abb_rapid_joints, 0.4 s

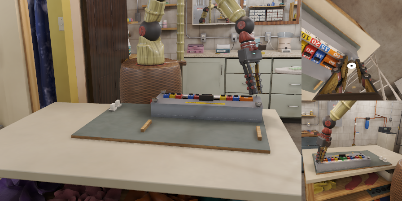R joints -36 21 34 82 -13 25 -152, 605 381 107, 30 10 -95, -32 95 0, 22. Torso joints 277. Camera 1852 -234 410, -96 12 -25, 13 99 -3
MoveAbsJ [-35.7,21.0,34.3,82.1,-12.6,25.1,-152.4], vmax, fine, tool0;
g_MoveTo 21.9;
Set_torso [277.1];

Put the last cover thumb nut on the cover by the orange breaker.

MoveAbsJ [-35.7,21.7,34.7,81.8,-13.1,24.2,-151.9], vmax, fine, tool0;
g_MoveTo 16.6;
